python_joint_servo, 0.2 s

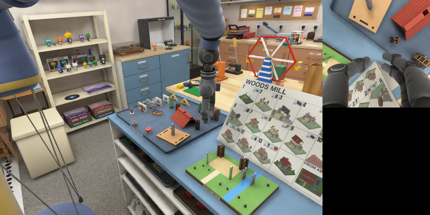R joints 89 74 -109 101 -69 -5 93, 641 -615 118, 1 1 -100, 92 40 1, 27, tips 0 -26 176, 15 24 179, -15 24 178. Torso joints 844. Camera -46 -1036 544, 63 64 -43, 69 -72 -7
arm.servo_j([1.555, 1.290, -1.906, 1.768, -1.212, -0.086, 1.624])
arm.gripper.move(0.027)
arm.move_thumb(0.000, -0.026, 0.176)
arm.move_index(0.015, 0.024, 0.179)
arm.move_middle(-0.015, 0.024, 0.178)
torso.move(0.844)

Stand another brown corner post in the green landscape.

arm.servo_j([1.531, 1.209, -1.877, 1.755, -1.230, -0.094, 1.833])
arm.move_thumb(0.000, -0.025, 0.176)
